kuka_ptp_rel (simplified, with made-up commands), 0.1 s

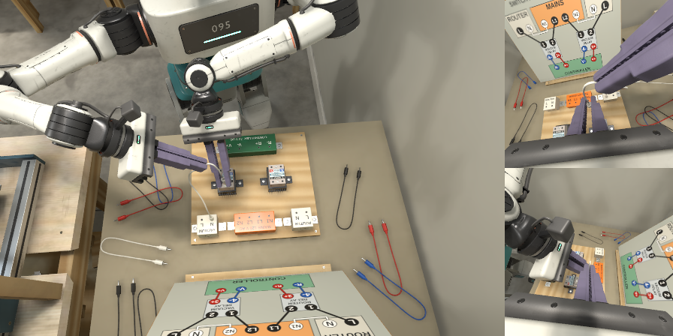R joints 109 65 -85 105 -54 69 -31, 464 -161 297, 21 68 -71, 96 -29 1, 2. L joints 117 -5 -100 95 -103 76 -95, 479 -122 199, 60 -9 -79, -29 -95 -10, 11. Torso joints 306. Base. Camera 780 -145 930, -38 13 -91, 36 93 -2

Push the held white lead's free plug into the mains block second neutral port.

R: PTP_REL {A1 -0.82, A2 -1.22, A3 -0.65, A4 -1.88, A5 -0.37, A6 -0.79, A7 -5.30}
R: GRIP(0.4)
L: PTP_REL {A1 -0.81, A2 0.57, A3 -0.18, A4 -0.93, A5 -0.01, A6 -0.90, A7 -1.09}
L: GRIP(0.0)
